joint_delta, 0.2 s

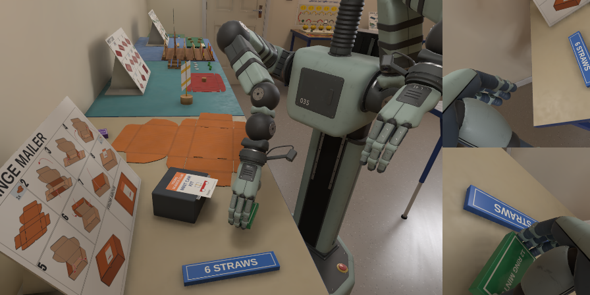R joints 116 -5 59 89 41 9 -22, 517 110 854, 2 1 -100, 87 49 2, 73, tips 12 -4 104, 17 82 105, 3 82 105, -10 83 102. L joints 170 -19 -51 122 -51 -23 -7, 421 308 1081, 0 0 -100, -100 0 0, 81, tips 13 10 103, 18 -89 104, 3 -89 105, -11 -90 102. Torso joints 642. Base. Camera 906 445 1318, -58 -65 -50, -76 65 4

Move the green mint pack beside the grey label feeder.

R487498492499493514497485t500523501i499487502m500492500r500496501 L501500499501500500498500 B500500500
